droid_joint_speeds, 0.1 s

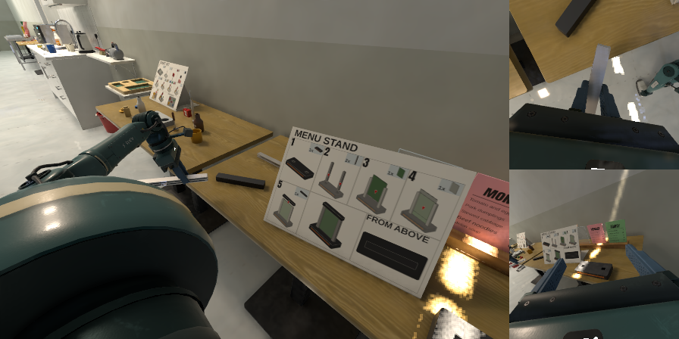R joints -28 21 72 137 -62 74 -37, 281 -364 295, 83 55 -7, 55 -83 -5, 110. L joints -31 69 46 67 -94 87 -66, 299 686 88, 29 -17 -94, -49 -87 0, 22. Torso joints 331. Base. Head 50 34. Camera 86 68 528, 53 64 -56, 77 -64 0

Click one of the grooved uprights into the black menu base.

[0.00, 0.00, 0.00, 0.03, -0.01, -0.01, 0.02, 0.00, 0.02, 0.02, -0.05, -0.05, 0.02, -0.02, -0.03, 1.00, 0.000, 0.033, -0.070, 0.14, 0.00, 0.00]
